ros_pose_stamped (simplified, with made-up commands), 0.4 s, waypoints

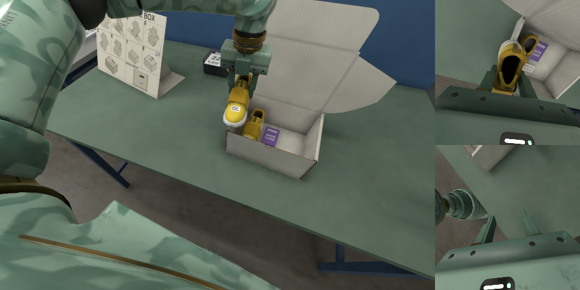R 477 -339 226, 2 37 -93, 92 -37 -13, 52. L 541 137 198, 0 0 -100, 16 -99 0, 44. Base. Head 25 55. Camera 156 31 503, 52 24 -82, 42 -91 0
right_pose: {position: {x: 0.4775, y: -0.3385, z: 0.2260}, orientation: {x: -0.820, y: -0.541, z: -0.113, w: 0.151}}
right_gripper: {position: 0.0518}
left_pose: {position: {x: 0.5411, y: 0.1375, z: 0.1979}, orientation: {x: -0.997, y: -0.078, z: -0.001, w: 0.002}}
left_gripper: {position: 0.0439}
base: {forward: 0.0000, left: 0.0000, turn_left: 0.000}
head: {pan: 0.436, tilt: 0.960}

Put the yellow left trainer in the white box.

right_pose: {position: {x: 0.4774, y: -0.3388, z: 0.2260}, orientation: {x: -0.820, y: -0.541, z: -0.113, w: 0.152}}
left_pose: {position: {x: 0.5712, y: -0.0186, z: 0.1917}, orientation: {x: -1.000, y: -0.015, z: -0.003, w: -0.001}}
left_gripper: {position: 0.0386}
base: {forward: 0.0000, left: -0.0001, turn_left: 0.000}
